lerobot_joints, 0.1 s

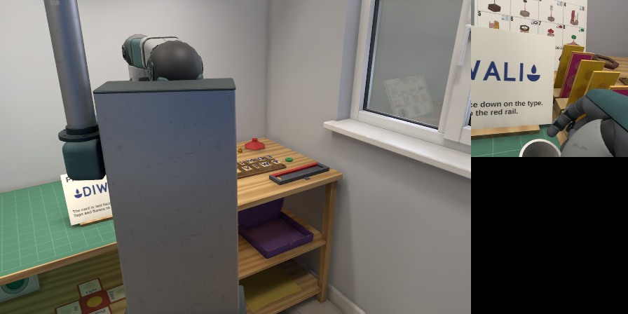R joints -22 83 115 -63 42, 439 193 100, 8 47 -88, 99 -17 0, 42, tips 15 7 124, 15 85 125, 6 44 74. Torso joints 936. Base. Camera -756 -81 729, 93 -5 -37, -6 -100 -1
{"j1.pos": -22.4, "j2.pos": 82.6, "j3.pos": 115.2, "j4.pos": -62.9, "j5.pos": 41.8, "grip.pos": 44, "thumb_x.pos": 15.1, "thumb_y.pos": 7.1, "thumb_z.pos": 124.5, "index_x.pos": 15.3, "index_y.pos": 84.8, "index_z.pos": 125.2, "middle_x.pos": 6.1, "middle_y.pos": 43.6, "middle_z.pos": 74.2, "t1.pos": 935.8, "forward.pos": 0.0, "left.pos": 0.0, "turn_left.pos": 0.0}

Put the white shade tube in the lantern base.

{"j1.pos": -22.2, "j2.pos": 85.4, "j3.pos": 112.1, "j4.pos": -62.6, "j5.pos": 41.7, "grip.pos": 46, "thumb_x.pos": 15.1, "thumb_y.pos": 5.5, "thumb_z.pos": 124.5, "index_x.pos": 15.3, "index_y.pos": 87.4, "index_z.pos": 125.2, "middle_x.pos": 6.1, "middle_y.pos": 43.6, "middle_z.pos": 74.9, "t1.pos": 935.8, "forward.pos": 0.1, "left.pos": 0.0, "turn_left.pos": 0.0}
